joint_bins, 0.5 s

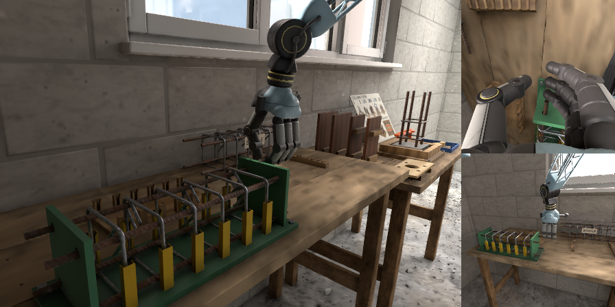R joints 80 84 47 114 66 -41 52, 519 -324 115, 17 -2 -98, -98 13 -17, 23, tips 0 -24 176, 30 22 178, 0 22 178, -30 22 178. Torso joints 830. Camera 132 344 318, 58 -78 -25, -80 -60 2

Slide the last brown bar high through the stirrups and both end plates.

140 103 127 123 187 130 72 107 128 113 128 128 142 128 128 142 128 128 142 128 127
